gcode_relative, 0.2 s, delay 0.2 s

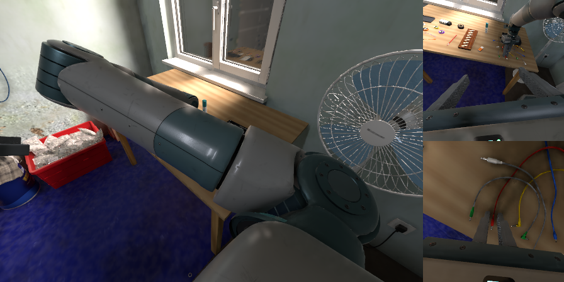R 506 -416 14, -3 8 -100, -93 -36 0, 19. L 664 -10 294, -11 -81 -57, -95 -8 30, 128. Camera 108 -65 584, 46 -58 -67, -78 -62 0

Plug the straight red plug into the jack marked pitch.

T1 G91 G1 X0.5 Y0.0 Z-0.2
T2 G91 G1 X0.0 Y0.1 Z0.0
